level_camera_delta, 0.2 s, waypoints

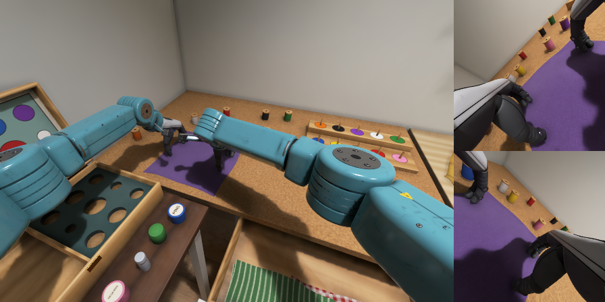R -7 445 482, 0 100 0, 39 0 92, 60, tips 15 9 125, 21 84 125, 4 84 125. L -180 445 554, 0 100 0, -38 0 -92, 60, tips 15 -9 124, 21 -85 125, 4 -84 125. Base. Head 0 40. Camera 1260, 0 64 76, 100 0 0

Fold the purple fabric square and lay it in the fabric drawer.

R500502500500500500499t500502500i500499500m500499500 L500503500500500500499t500498500i500501501m500501501 B500500500
